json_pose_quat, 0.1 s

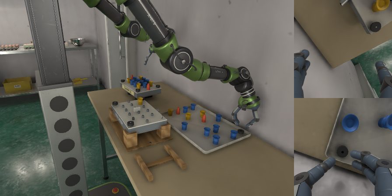R 659 -362 59, -2 4 -100, -43 90 4, 30, tips 0 -23 144, 12 23 146, -12 24 146. L 648 449 193, 0 0 -100, -77 64 1, 126, tips 0 75 145, 12 -74 147, -12 -74 147. Base. Camera -156 -851 535, 45 80 -38, 87 -49 1
{"right": {"position": [0.659, -0.362, 0.059], "rotation": [0.004, 0.220, -0.975, -0.022], "gripper": 0.030, "thumb": [0.000, -0.023, 0.144], "index": [0.012, 0.023, 0.146], "middle": [-0.012, 0.024, 0.146]}, "left": {"position": [0.648, 0.449, 0.193], "rotation": [0.000, 0.423, -0.906, -0.003], "gripper": 0.126, "thumb": [0.000, 0.075, 0.145], "index": [0.012, -0.074, 0.147], "middle": [-0.012, -0.074, 0.147]}, "base": [0.000, 0.000, 0.000]}

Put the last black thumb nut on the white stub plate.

{"right": {"position": [0.659, -0.363, 0.033], "rotation": [0.004, 0.218, -0.976, -0.021], "gripper": 0.021, "thumb": [0.000, -0.020, 0.144], "index": [0.012, 0.021, 0.146], "middle": [-0.012, 0.022, 0.146]}}
